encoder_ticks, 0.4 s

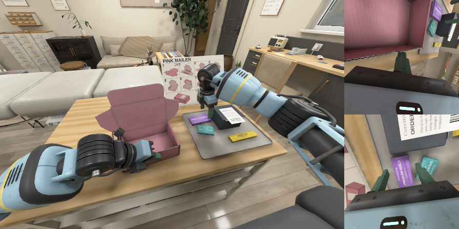R joints 109 35 -71 70 -111 103 -61, 633 -313 69, 1 -16 -99, -100 -4 0, 71. L joints 91 32 -69 126 -122 68 -94, 435 -19 70, 25 -62 -74, -11 -78 61, 0. Torso joints 366. Base. Head -14 41. Camera 211 -20 456, 74 -18 -65, -24 -97 0
3293,2445,1240,2841,786,3221,1349,71,3080,2407,1263,3479,663,2822,981,0,366,0,0,2048,1889,2509

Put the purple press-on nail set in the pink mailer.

3245,2443,1224,2831,766,3166,1354,71,3080,2407,1263,3479,663,2821,981,0,366,0,0,2048,1890,2509
